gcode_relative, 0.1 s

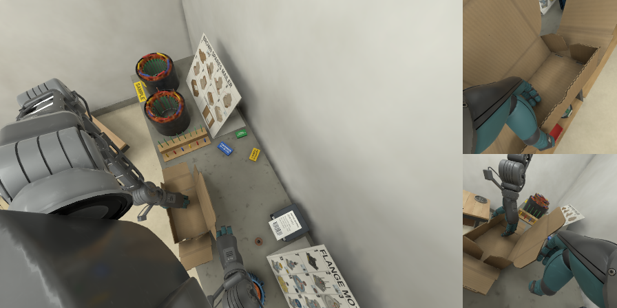R 148 29 159, 6 16 -99, 34 93 17, 42, tips 15 19 125, 20 75 126, 4 76 125, -12 76 122. L 42 279 28, -22 15 -96, -79 55 26, 71, tips 15 -4 124, 21 -91 125, 4 -89 125, -12 -86 122. Base. Head 55 69. Camera 192 46 931, 21 30 -93, 82 -57 0

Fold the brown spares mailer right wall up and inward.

T1 G91 G1 X-10.2 Y2.7 Z-0.2 A0.0 B0.0 C0.0 S42.0
T2 G91 G1 X0.0 Y0.0 Z0.0 A0.0 B0.0 C0.0 S70.7
